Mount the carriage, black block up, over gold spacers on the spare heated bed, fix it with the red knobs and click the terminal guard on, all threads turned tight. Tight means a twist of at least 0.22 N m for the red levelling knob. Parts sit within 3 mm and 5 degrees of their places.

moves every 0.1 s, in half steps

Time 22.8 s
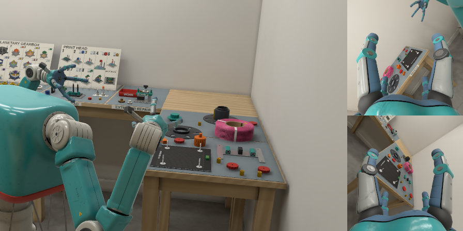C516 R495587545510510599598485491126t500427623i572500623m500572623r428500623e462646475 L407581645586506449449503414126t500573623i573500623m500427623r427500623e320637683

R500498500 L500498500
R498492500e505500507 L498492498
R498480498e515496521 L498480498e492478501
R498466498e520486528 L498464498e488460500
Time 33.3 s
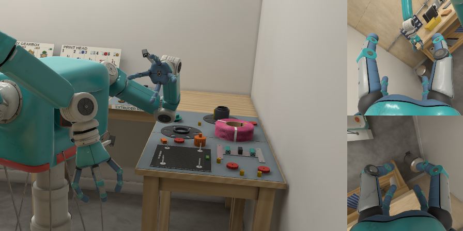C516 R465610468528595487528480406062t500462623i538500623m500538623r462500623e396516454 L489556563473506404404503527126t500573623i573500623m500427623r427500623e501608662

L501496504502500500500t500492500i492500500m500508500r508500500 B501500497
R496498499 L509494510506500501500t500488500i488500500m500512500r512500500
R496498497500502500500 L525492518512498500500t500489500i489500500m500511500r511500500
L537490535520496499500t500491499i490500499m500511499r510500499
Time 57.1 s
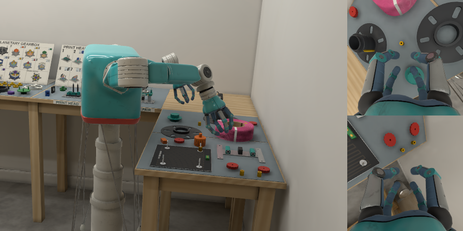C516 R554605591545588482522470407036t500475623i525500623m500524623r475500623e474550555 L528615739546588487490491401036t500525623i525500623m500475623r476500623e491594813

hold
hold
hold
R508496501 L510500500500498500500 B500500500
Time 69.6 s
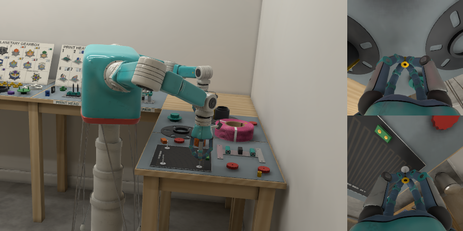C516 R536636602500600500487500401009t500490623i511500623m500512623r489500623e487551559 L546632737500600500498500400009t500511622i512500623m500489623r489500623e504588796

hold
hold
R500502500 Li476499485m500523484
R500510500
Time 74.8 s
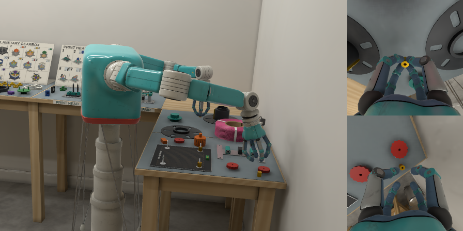C516 R589630590527596492513488401036t500475623i525500623m500525623r475500623e509562569 L546632737500600500498500400009t500512622i512500623m500489623r490500623e504588796

R513534496509504532500
R509536497508504528500
R504536499508502524500t500504500i495500500m500495500r504500500
R500534498505502517500t500505500m500494500r505500500
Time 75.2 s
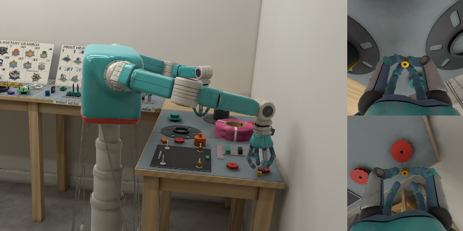C516 R591637590507600498512497401036t500475623i525500623m500525623r475500623e519569578 L546632737500600500498500400009t500512622i512500623m500489623r490500623e504588796

R500530498502502511500t500505500i495500500m500494500r505500500
R498520498t500505500i494500500m500494500r505500500
R498512500t500505500i494500500m500494500r505500500
R498504500500500500500t500505500i494500500m500494500r505500500
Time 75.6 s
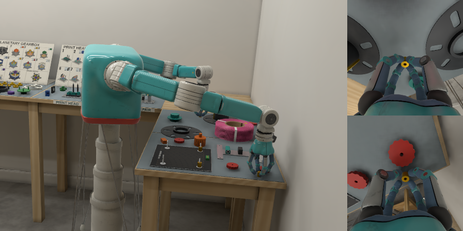C516 R591644590500600500511500401021t500483623i517500624m500517624r482500623e521572581 L546632737500600500498500400009t500512622i512500623m500489623r490500623e504588796

Rt500505500i494500500m500494500r505500500
Rt500505500i494500500m500494500r505500500
Rt500505500i494500500m500493500r505500500
Rt500500499i498500499m500498499r506500500
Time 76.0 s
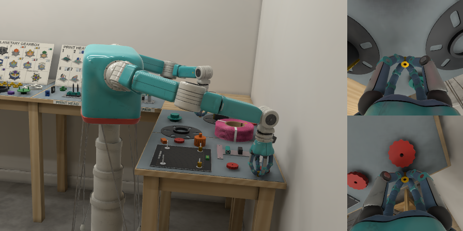C516 R591644590500600500511500401012t500487624i513500624m500513625r486500624e521573581 L546632737500600500498500400009t500512622i512500623m500489623r490500623e504587796

Rt500505497i492500495m500491495r507500496
Rt500512494i483500490m500482489r515500491
Rt500516491i477500486m500477485r521500486
R498490500t500512493i482500489m500481488r517500489
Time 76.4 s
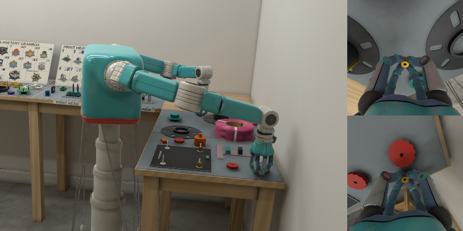C516 R591644590500600500511500401009t500488623i511500623m500511624r488500623e521573581 L546632737500600500498500400009t500512622i512500623m500489623r490500623e504588796

R498480500m500481489r516500490
R498466500
R498456500
R498452500
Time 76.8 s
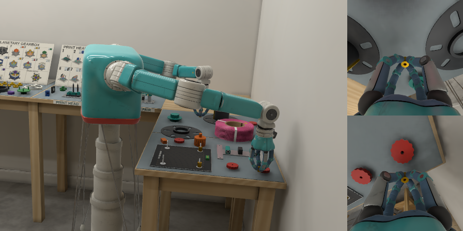C516 R591638590500600500511500401009t500488623i511500623m500511624r488500623e521570580 L546632737500600500498500400009t500512622i512500623m500489623r490500623e504588796

R498458500
R498474500
hold
Rt500513493i481500489m500480488r517500490
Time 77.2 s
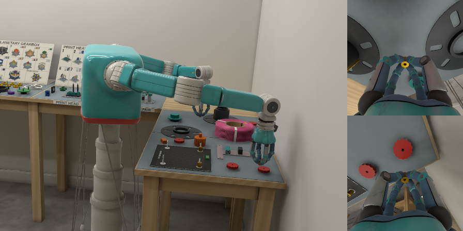C516 R591633590500600500511500401009t500488623i511500623m500511624r488500623e520567580 L546632737500600500498500400009t500512622i512500623m500489623r490500623e504588796

Rr518500489
Ri480500488m500479487r519500489 L498494500
Rt500514492r519500488 L494486497499500496500
L491474492496500489500
L479456478491500480500
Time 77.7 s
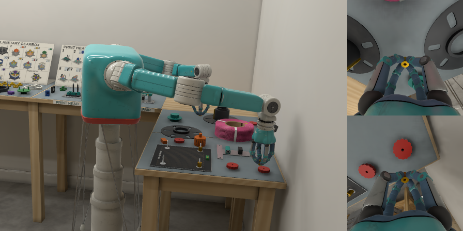C516 R591633590500600500511500401009t500488623i511500623m500511624r488500623e520567580 L546629737504600498498498400009t500512622i512500623m500489623r490500623e503587797

L464444463490500476500
L448446445491500478500
L439454429493500483500e514480480
L434466422499500496500e525464460
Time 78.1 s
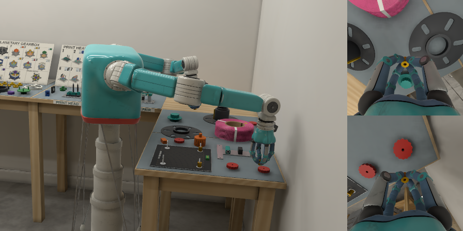C516 R591633590500600500511500401009t500488623i511500623m500511624r488500623e520567580 L536618725520598491497492400009t500512622i512500623m500489623r490500623e504584797

L432478420504500511500e532448441
L436490422509500522500e531456426
R500496500 L445496432510500526500e525458425
L459500453509500522500e515470446
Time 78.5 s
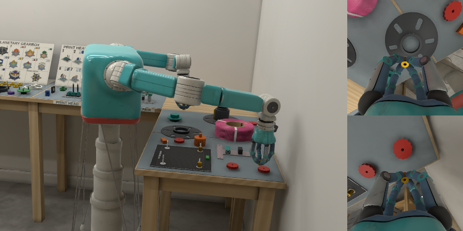C516 R591633590500600500511500401009t500488623i511500623m500511624r488500623e520567580 L522616709507600497498497400009t500512622i512500623m500489623r490500623e510574782

L476500474506500513500e508488467
Re502494502 L488500488503500507500e503500484
Le501502496
L498498500
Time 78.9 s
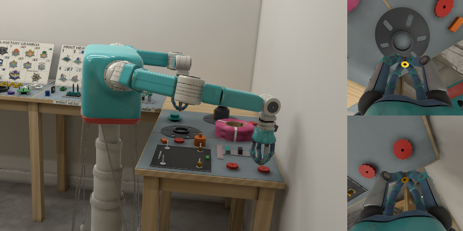C516 R592632590500600500511500401009t500488623i511500623m500511624r488500623e520567580 L519617705500600500498500400009t500512622i512500623m500489623r490500623e511572777

hold
hold
B500500494
B500500485
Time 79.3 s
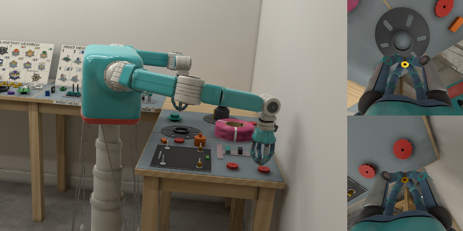C516 R591633590500600500511500401009t500488623i511500623m500511624r488500623e520567580 L519617705500600500498500400009t500512622i512500623m500489623r490500623e512572777

B501500473
R494496497 B502499462
R497498495 L498498498 B502498454
L500498498 B501496447
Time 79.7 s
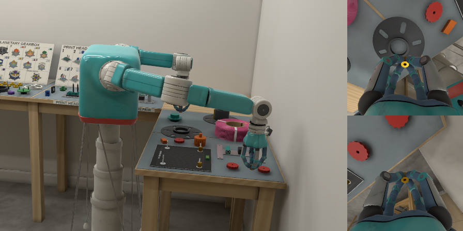C516 R579632575500600500501500400009t500488623i511500623m500511624r488500623e508567573 L519617698500600500488500401009t500512622i512500623m500489623r490500623e520572770

B502495439
R496496499 L498496500500502500500 B502492433
R498498498 L500498498 B502490432
B502487430
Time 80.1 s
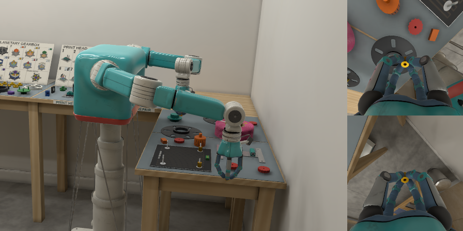C516 R551632550500600500480500402009t500488623i511500623m500511624r488500623e481567563 L519617683500600500466500406009t500512622i512500623m500489623r490500623e534572753

B503485429
B503482430
B502479434
Lt500485491m501522486r524500484 B502477436
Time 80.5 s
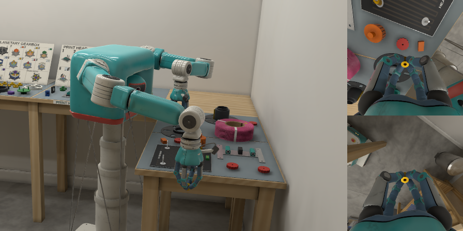C516 R518633531500600500459500409009t500488623i511500623m500511624r488500623e452567559 L515617667500600500446500416009t500512622i512500623m500489623r490500623e546572733

B503474434
R496498497 B504472437
B505469447
B506468455
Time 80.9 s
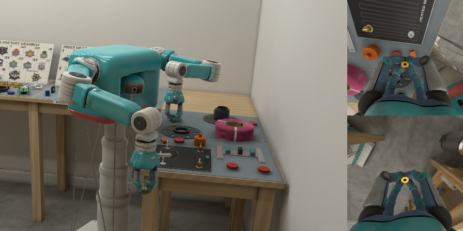C516 R484632521500600500441500419009t500488623i511500623m500511624r488500623e425567561 L509617655500600500431500428009t500511622i512500623m500489623r490500623e552572713

R502498500 B506466469
B506464484
L502498502500498500500 B505463491
hold
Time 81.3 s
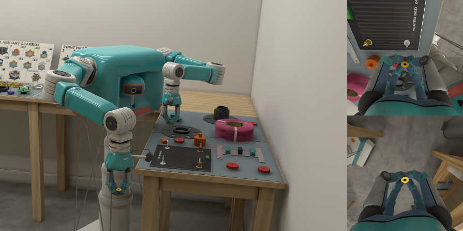C516 R470633517500600500434500425009t500488623i511500623m500511624r488500623e415567563 L507617649500600500424500435009t500511622i512500623m500489623r490500623e555572702

R500496502
R502496502
hold
hold
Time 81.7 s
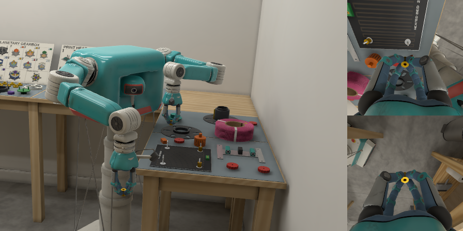C516 R473633518500600500435500424009t500488623i511500623m500511624r488500623e417567563 L508617650500600500426500433009t500511622i512500623m500489623r490500623e555572704

hold
Ri480499488m501479487r518499489
hold
hold
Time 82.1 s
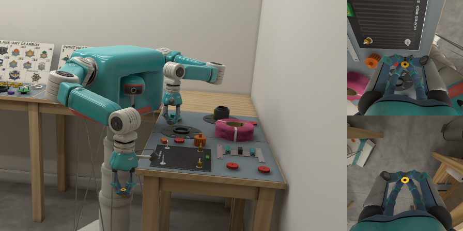C516 R473633518500600500435500424009t500488623i511500623m500511624r488500623e417567563 L507617650500600500426500433009t500511622i512500623m500489623r490500623e555572704

hold
L496504499496500499500 B500500500
L492516497494500499500
R496496499 L488536498496500499500
